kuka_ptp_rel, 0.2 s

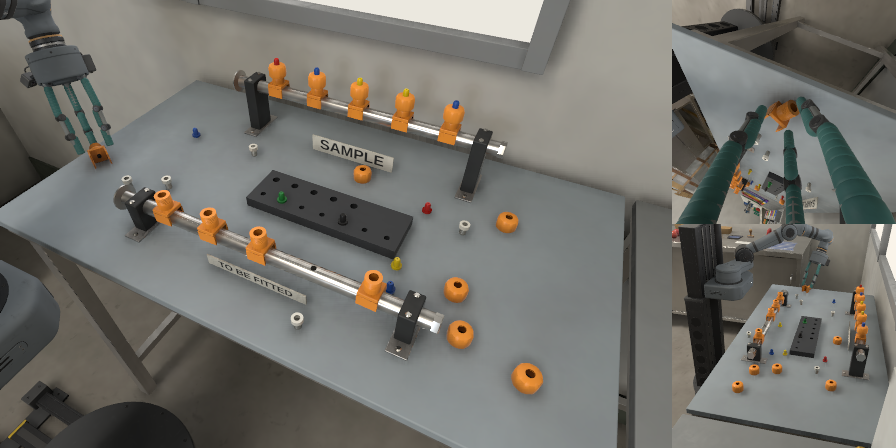R joints -73 52 56 51 -55 117 15, 489 219 38, -24 -38 -89, 46 77 -45, 54. Torso joints 675. Base. Camera -5 -618 600, 64 30 -71, 43 -90 1

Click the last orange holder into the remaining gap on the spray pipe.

PTP_REL {A1 -0.79, A2 1.06, A3 0.27, A4 0.49, A5 0.52, A6 -1.24, A7 0.41}
GRIP(31.0)
